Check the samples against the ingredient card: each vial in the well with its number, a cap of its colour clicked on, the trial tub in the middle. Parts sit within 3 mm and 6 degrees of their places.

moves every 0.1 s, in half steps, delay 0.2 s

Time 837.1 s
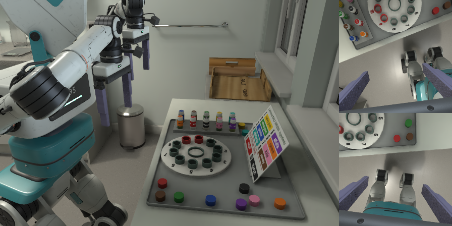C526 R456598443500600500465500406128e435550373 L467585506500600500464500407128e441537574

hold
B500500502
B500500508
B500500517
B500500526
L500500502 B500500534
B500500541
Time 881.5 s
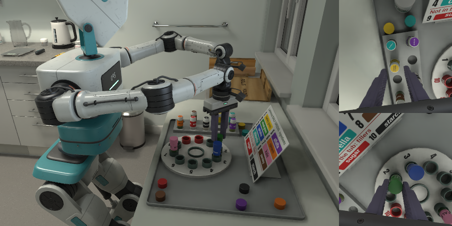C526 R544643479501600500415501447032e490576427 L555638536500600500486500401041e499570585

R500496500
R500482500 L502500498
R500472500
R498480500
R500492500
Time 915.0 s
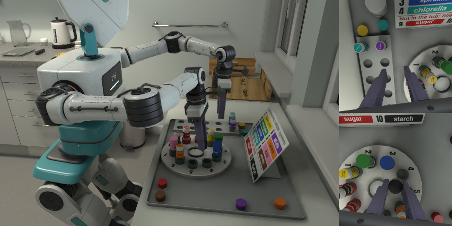C526 R527640465515599495469500405032e482571399 L554635516500600499495499400040e503567571

R502478595 L558510564502490498500
R509484589 L545508549502494498500
R514492580 L531504533502496498500
R512502558 L514502516
R508510535 L504500504
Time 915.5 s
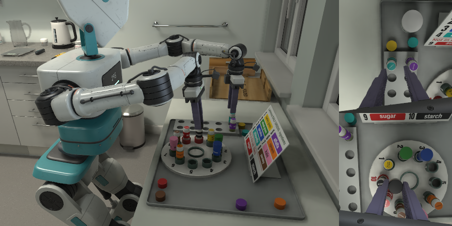C526 R527634491514599495469500405032e488567422 L569638533499600499503499400040e504572571

R505508515 L500500498500500500500
hold
hold
R500500500 L500500500
R500502500
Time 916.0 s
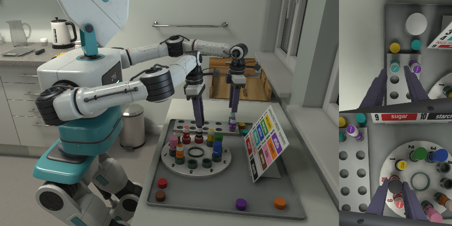C526 R528635497515599496469500405032e489568431 L570638534499600500504500400040e505572570

R498510502
R496518504
R498522504
R500522502
R500522500
R500522500
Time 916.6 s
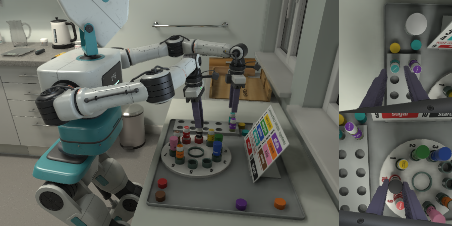C526 R528639498515599496469500405032e489570431 L570638534499600500504500400040e505572570

R500520500
R500520500
R500528500500500502500
R500530500
R498532500
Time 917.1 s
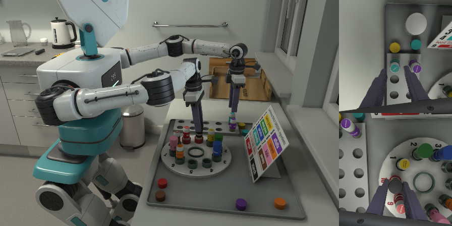C526 R528642498515599496469500405032e490572431 L570638534500600500504500400040e505572570

R498526500
R500510500
R500494500
R498480500
R500470500
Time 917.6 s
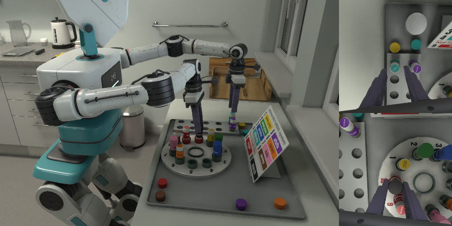C526 R528643498515599495469500405032e490572431 L570638534500600500504500400040e505572570

R500478500
hold
hold
hold
R500508500 L500518500
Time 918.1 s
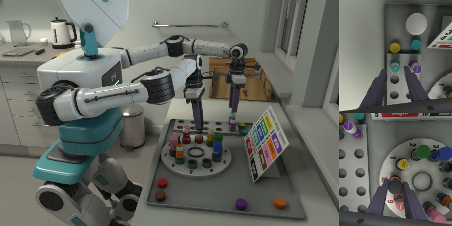C526 R528639498514599496469500405032e489570431 L570638534499600500504500400040e505572570

R500514500 L502538500
R500518500 L502548500
R500518500 L500544500
R500512500 L500532500e500510502
R500506500 L502518500e498502502
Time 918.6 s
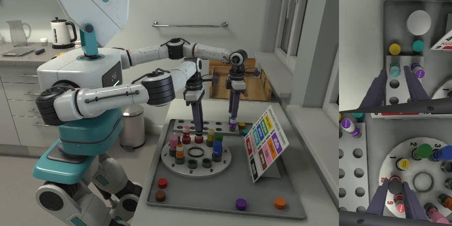C526 R528642498514599496469500405032e490572431 L570646534499600500504500400040e505575570

L500506500e498498502
hold
L500500500
R500500500500500500510 L500500500500500500480
R500500500500500500508
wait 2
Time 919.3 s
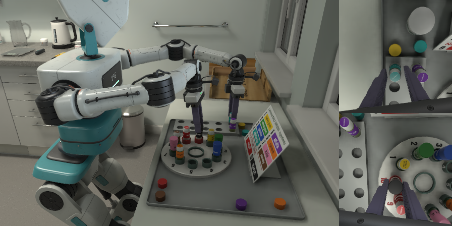C526 R528643498514599496469500405032e490572431 L570649534500600500504500400040e505576571

hold
hold
R500498500 L500498500
R500486498 L500486500500500500494
R498472496 L498468500
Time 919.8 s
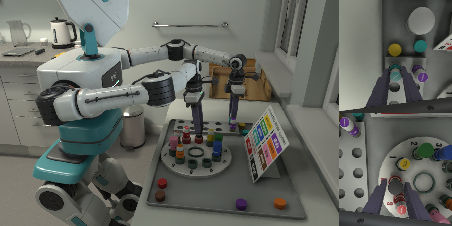C526 R528643498514599496469500405040e490572431 L570649534500600500504500400026e505576571

R496458478500506500500 L485442492
R493452455502510502500 L468426481
R485468426502516504500 L445428464
R480490403502522504500 L429442450
R475506395501524506500 L422456442
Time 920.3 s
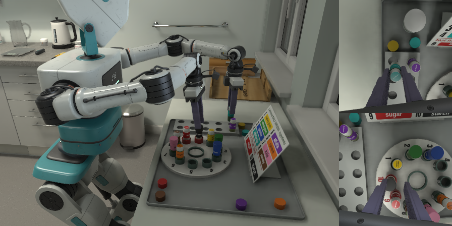C526 R527635493513599496466500406040e489568426 L567638532500600500504500400026e504571573

R470516396501524506500 L421466432
R464524400501524506500 L423474424
R460528401501524506500e459510409 L428478416e501474470
R458528403502524504500e453510413 L437482411e505474454
R453526405504524504500e444514414 L445484406
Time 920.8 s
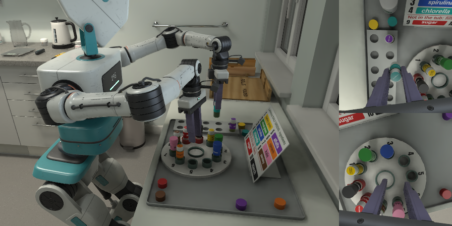C526 R519637466508600495446501416040e482569400 L547626515500600500504500400026e501563575

R449528408503524506500 L456484399
R445528410503524506500 L464486396
R442528414502522504500 L475490395
R438528417502522504500 L483498394
R439526423504522504500 L491512393
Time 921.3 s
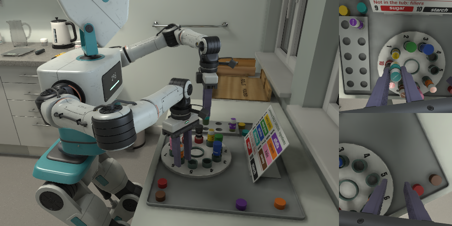C526 R506644440504600498428501431040e465574376 L533621489499600500504500400026e503557557

R443522432504520504500 L498528397
R455516449502514504500 L503548414
R469510469500510502500 L506562438
R485506486 L507558467
R494502495 L503544486
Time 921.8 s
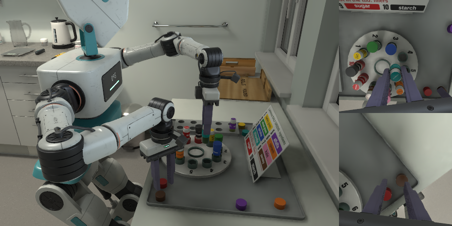C526 R491651420501600501416501445040e443579361 L530627461499600500504500400026e501562530

L502524498
L502508500
hold
R502500500 L500500500
R502502500 L500502500
